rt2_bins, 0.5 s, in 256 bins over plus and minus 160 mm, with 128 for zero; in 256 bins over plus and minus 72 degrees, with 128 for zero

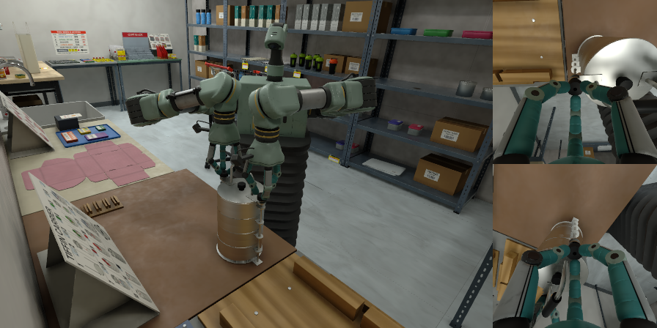R 426 -137 1100, 0 0 -100, -69 72 0, 18, tips 0 -17 147, 15 7 146, -15 9 147. L 542 -14 1101, 0 0 -100, -28 -96 0, 18, tips 0 18 147, 14 -9 146, -15 -7 146. Base. Camera 1208 -11 1499, -90 -7 -43, -9 100 4

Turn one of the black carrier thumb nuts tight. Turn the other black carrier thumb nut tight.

0 128 128 130 128 128 217 220 128 128 128 128 126 128 128 128 128 128 128 130 128 127 217 220 128 128 128 128 127 128 128 129 128 128 128 128
